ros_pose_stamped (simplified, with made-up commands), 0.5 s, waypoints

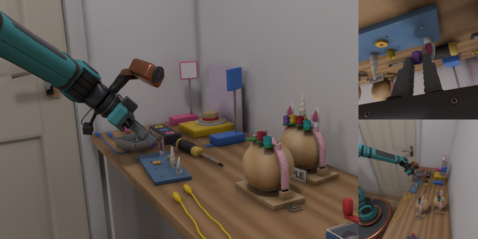R 576 259 62, 66 -24 -71, 34 94 0, 14. Base. Camera 130 -716 352, 47 85 -23, 87 -49 -6
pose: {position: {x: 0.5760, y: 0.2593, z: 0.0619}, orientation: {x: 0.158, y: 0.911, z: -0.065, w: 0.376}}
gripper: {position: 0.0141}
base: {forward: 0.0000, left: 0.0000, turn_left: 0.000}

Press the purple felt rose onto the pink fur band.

pose: {position: {x: 0.6155, y: 0.0851, z: 0.1295}, orientation: {x: 0.254, y: 0.888, z: -0.105, w: 0.369}}
gripper: {position: 0.0000}
base: {forward: 0.0000, left: -0.0001, turn_left: 0.000}
